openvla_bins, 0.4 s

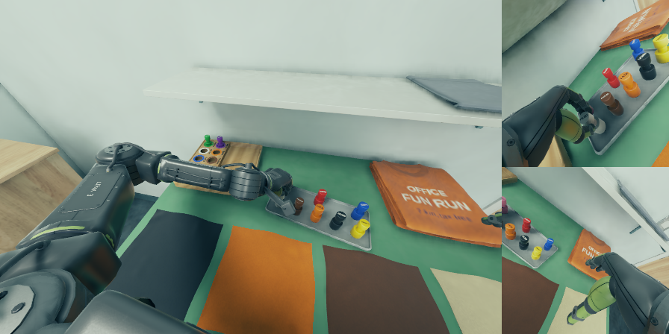R 441 139 274, 0 74 67, 31 -64 71, 96, tips 15 -12 123, 21 106 124, 4 106 125, -13 107 122, -28 104 102. L 101 92 555, 17 60 78, -66 66 -36, 20, tips 15 -27 124, 23 -61 125, 6 -62 125, -10 -43 56, -22 -42 51. Base. Head 18 42. Camera 510, 0 -74 -67

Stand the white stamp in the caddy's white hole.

128 128 128 128 128 128 255 128 128 128 128 128 128 128 128 128 128 128 128 128 128 128 112 110 123 128 123 122 13 128 128 128 128 128 128 128 128 128 128 128 128 128 128 128 128 128 128 128 128
